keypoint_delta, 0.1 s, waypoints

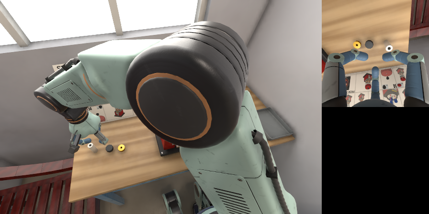R -248 508 245, 1 100 0, -87 1 49, 36, tips 0 -27 133, 22 13 132, -22 13 132. Base. Camera 619, 0 79 62, 100 0 0

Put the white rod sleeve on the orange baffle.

R462525494494500503501499498t500501500i500500500m500500500 B501499500
